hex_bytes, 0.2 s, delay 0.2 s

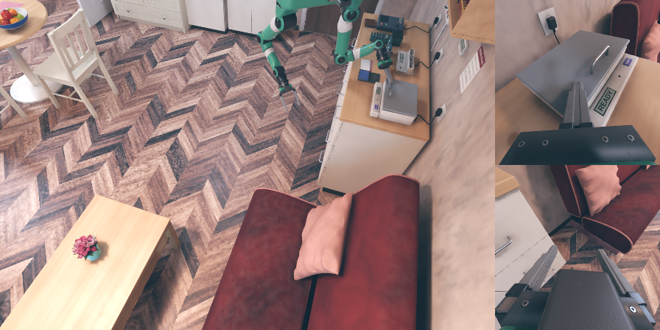R 310 1429 1487, 38 60 -70, -92 17 -36, 80. L 921 1276 1556, 30 51 -80, -94 0 -35, 0. Base. Camera 2269, 1 82 58, 100 -1 0

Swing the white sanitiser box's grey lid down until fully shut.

80080080080080080000082A7FF7ED800800800FFF800800800
